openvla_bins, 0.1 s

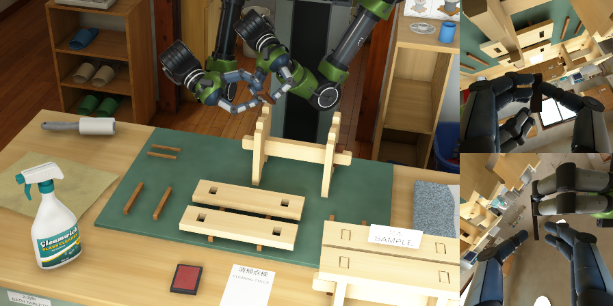R 62 -148 1559, 96 15 -25, 20 -96 21, 26, tips 0 -22 145, 12 21 146, -12 21 147. L 104 -132 1588, -6 96 -26, 85 -9 -52, 6, tips 0 12 128, 12 -11 130, -12 -12 129. Base. Camera 1058, 2 -82 -58

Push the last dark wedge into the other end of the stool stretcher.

130 128 127 128 128 128 53 128 128 128 128 128 128 128 128 128 128 128 128 128 128 128 0 128 128 128 128 128 128 128 128 128 128 128 128
